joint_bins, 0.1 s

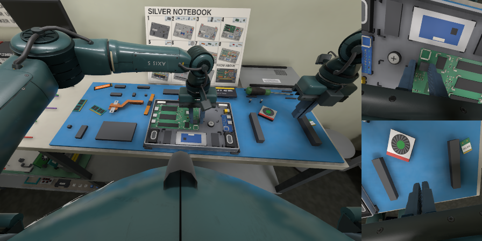R joints 98 75 -96 111 -88 90 39, 403 -365 100, 0 0 -100, -6 -100 0, 4. L joints 92 5 -101 81 -80 78 -110, 430 -57 37, -10 -5 -99, 7 100 -6, 24. Torso joints 369. Base. Head 0 52. Camera 105 -1 441, 62 0 -78, 0 -100 0

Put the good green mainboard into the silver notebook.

128 128 128 128 128 128 128 16 128 128 128 128 128 128 128 70 128 128 128 128 128 128
